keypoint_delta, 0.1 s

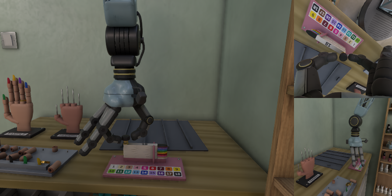R -60 212 480, 0 100 -1, -88 0 -48, 29, tips 0 -28 158, 30 120 161, 0 25 160, -30 124 157. Base. Camera 284, 0 18 98, 100 0 0

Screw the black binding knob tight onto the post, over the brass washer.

R500500499481501513516500487t500500500i500504496m500500500r500500500 B500500500
